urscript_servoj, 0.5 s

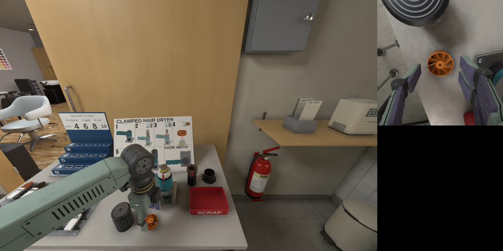R joints -86 103 72 135 69 93 -121, 532 81 846, 0 0 -100, 93 -37 0, 61. Torso joints 553. Camera 247 -14 1316, 90 -13 -42, -15 -99 0
servoj([-1.4947, 1.7930, 1.2644, 2.3626, 1.1971, 1.6198, -2.1087])
rq_move(126)
set_torso([0.553])

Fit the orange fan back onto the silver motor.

servoj([-1.4949, 1.7785, 1.3041, 2.3784, 1.2368, 1.5984, -2.1131])
rq_move(138)
